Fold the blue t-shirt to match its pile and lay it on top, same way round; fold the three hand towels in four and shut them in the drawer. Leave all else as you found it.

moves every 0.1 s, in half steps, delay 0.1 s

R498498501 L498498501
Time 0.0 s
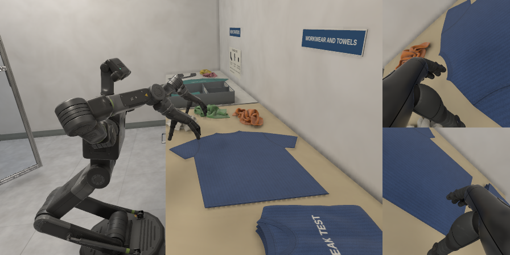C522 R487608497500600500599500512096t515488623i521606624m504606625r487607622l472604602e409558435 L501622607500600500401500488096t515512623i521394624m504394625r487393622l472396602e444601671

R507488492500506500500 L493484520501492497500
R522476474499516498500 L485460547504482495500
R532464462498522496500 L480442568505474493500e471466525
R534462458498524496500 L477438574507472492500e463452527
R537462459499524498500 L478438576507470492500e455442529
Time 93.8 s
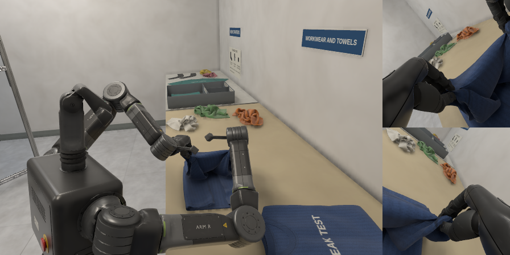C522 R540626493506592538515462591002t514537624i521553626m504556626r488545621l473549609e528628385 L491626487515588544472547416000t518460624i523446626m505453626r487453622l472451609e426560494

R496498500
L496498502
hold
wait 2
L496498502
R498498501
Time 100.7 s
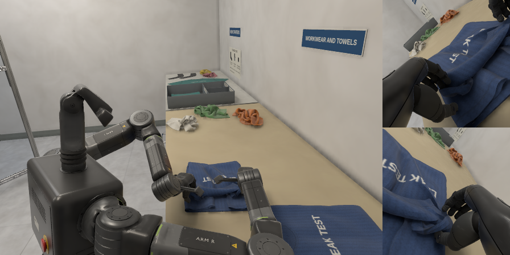C522 R544652464506594535515465592037t515521624i521572625m504572625r488572621l472574609e534616346 L492652458511593534471536411035t515479624i521428625m504429626r488428621l472426609e448587484

Ri500499500 L499494498497500499500t500499500
R497488499494500501500t500502500r500498500l500498500 L499488498494500501500
R497478499488500502500t500506499i500498500m500499500r500496500l500495500 L497478499487500505500
R497470499481500503500t501510498i500496499m500498499 L498470501482500505500
R499470498479500503500i500496499r500497500 L498468501481500506500
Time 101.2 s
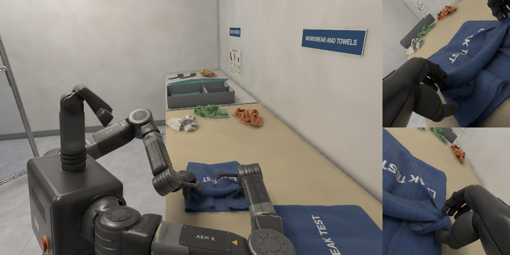C522 R544648463504596527515472595029t515527623i521570625m504571625r488568621l472570609e535613349 L492648457508596526470527409034t515478624i521429625m504428625r488428621l472426609e446585488

R496466509479500503500t500503500i500498500m500498500r500498500l500498500 L501468511481498506500
R493462524476498502500t499499501m500499501e508462560 L503464526476494506500e465472535
R486460537472496504500t499491502i500504501m500502501r500505500l500505500 L504462537474492507500e457460537
R485460540472496504500 L504458541472492506500e456456531
R485460540472496504500 L504460541472492506500e455458529
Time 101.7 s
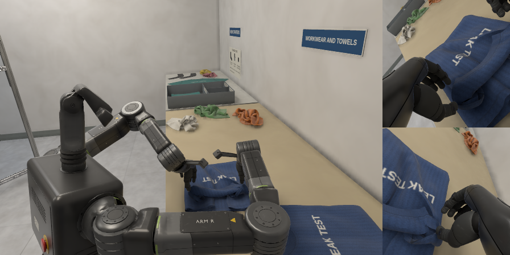C522 R542640468501600506514494599032t515524624i521571625m504571625r488571621l472572609e536603364 L493640463502600506474506404034t515478624i521429625m504428625r488428621l472426609e437578496

R489460538472498504500 L505460538473492508500e459470529
R490468528479498503500 L504470528481494506500
R494484515 L501484513
hold
L497498499
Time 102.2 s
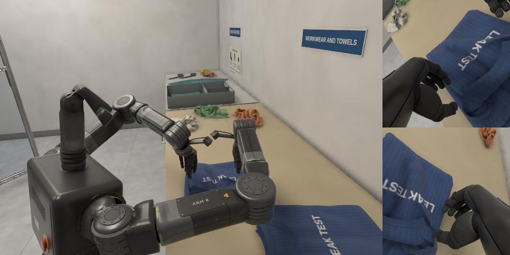C522 R541635473499600491512509599035t515522625i521571625m504572625r488572621l472574609e534598377 L494634468498600491478491403034t515478624i521429625m504428625r488428621l472426609e431574500

R497496499
hold
hold
R496498502
R494498501
L496500500
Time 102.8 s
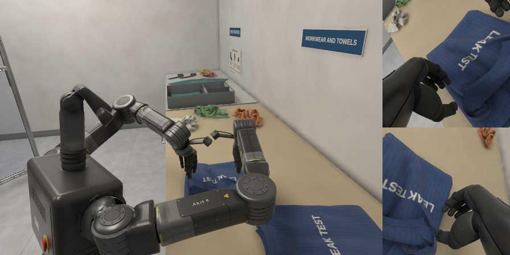C522 R541634474499600491512509599035t515522625i521571625m504572625r488572621l472574609e534598377 L494634468498600492478492403034t515478624i521429625m504428625r488428621l472426609e431574500

hold
hold
hold
R489510508489500501500 L505510513489500501500
R480522518480500502500 L512524526481498503500
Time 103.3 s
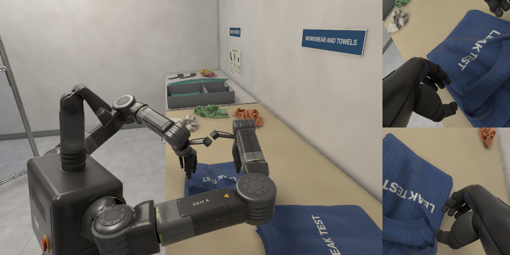C522 R540635474498599489512511599035t515522625i521571625m504572625r488572621l472574609e534598378 L494635468498599490477489403034t515478624i521429625m504428625r488428621l472426609e430576501

R473532526476500502500 L514532533475496505500
R472532524476500502500 L513532532475496505500
R473530522474500503500 L514530529475496505500
R474528519476500502500 L514530526478498505500
R482528512483500502500 L509526516483498502500
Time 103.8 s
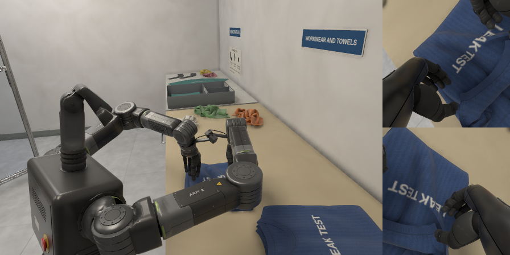C522 R534643479496595468512532594035t515522625i521571625m504572625r488572621l472574609e529597394 L498644476494595469481468407034t515478624i521429625m504428625r488428621l472426609e428585507

R490526503491500500500 L502524504
R498524496496500500500 L499520498496500500500
R498522496496500500500 L498520496496500500500
R496522497496500500500 L499520498496500500500
R496520497496500500500 L498520496496500500500e501512502
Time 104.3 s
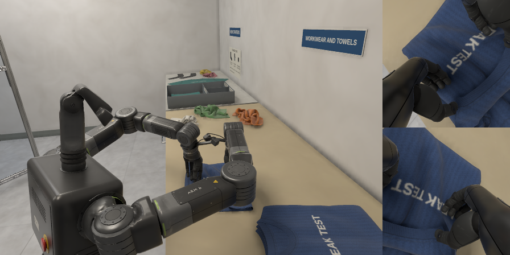C522 R533650479495592462511538592035t515522625i521571625m504572625r488572621l472574609e527600397 L498650476493593463482462409034t515478624i521429625m504428625r488428621l472426609e427590509

R498512488 L499512487e505506497
R501504477 L499504478e510500492
R502498470 L500500470
R502498470 L498498471
R500498470 L498498471
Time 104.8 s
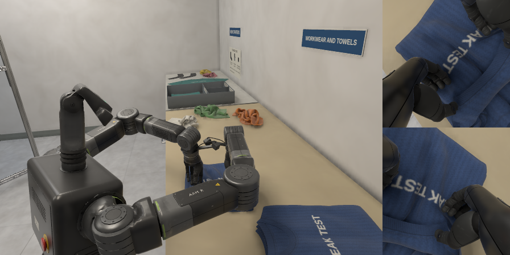C522 R533652474495592461511539591035t515522625i521572625m504572625r488572621l472574609e529601393 L499652471493592462482461410034t515478624i521429625m504428625r488428621l472426609e429590507

R500498470 L499498473
R500498470 L499498473
R500498470e509496475 L499498473
R500498470e508494477 L498498471
R501496472 L499498473
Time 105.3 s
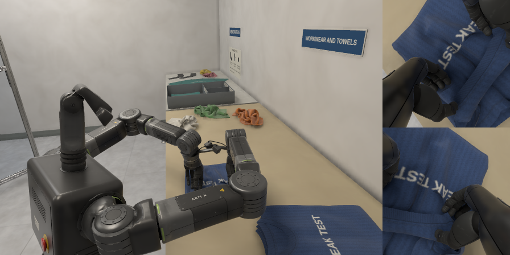C522 R534652467495592461511539591035t515522625i521572625m504572625r488572621l472574609e532601385 L499652464493592462482461410034t515478624i521429625m504428625r488428621l472426609e432590504

R502498471 L499498473
R501498472 L499500473
R500498470 L499500473
R500496470 L499498473
R500498470 L499498473
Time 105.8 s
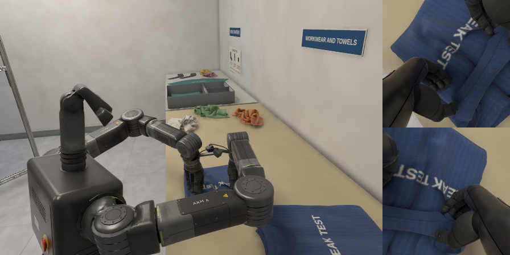C522 R534652459495592461511539591035t515522625i521572625m504572625r488572621l472574609e534601378 L499652457493592462482461410034t515478624i521429625m504428625r488428621l472426609e436590501

R501498472 L499498473
R501498472 L499500473
R499498473 L497498474
R498498483 L499498485
L497498495i499500500
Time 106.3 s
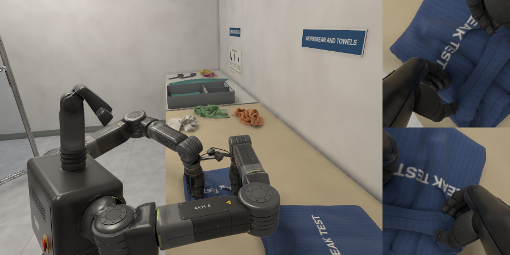C522 R535652453495592461511539591035t515522625i521572625m504572625r488572621l472574609e535601372 L499652451493592462482461410034t515478624i521429625m504428625r488428621l472426609e439590498

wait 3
Li501500500
R499496498
L499496498
R499498498
R499498498
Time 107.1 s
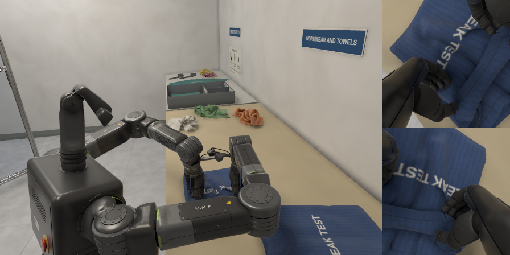C522 R535652453495592461511539591035t515522625i521572625m504572625r488572621l472574609e535601371 L500652451493592462482461410034t515478624i521428625m504428625r488428621l472426609e439590498

L497498499
hold
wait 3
R497488504504498503500 L496490502503498496500i499501500
R500480509506496506500 L495480503504496491500e496482500
R501474511509496509500 L495474503505494488500e492476502
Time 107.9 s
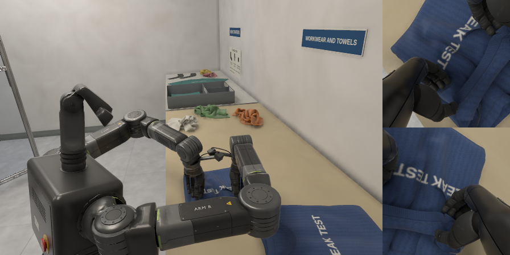C522 R535650454494593463509537592035t515522625i521572625m504572625r488572621l472574609e535601371 L499650451496593463482463409034t515478624i521429625m504428625r488428621l472426609e438589498

R501476513509496509500 L495476503506492490500
R504482516508494510500 L496484505506492490500i501499500
R508490518507488508500 L494490506506490490500
R509494520508486510500 L492494507506490490500
R507494521508488510500 L494494506504490491500
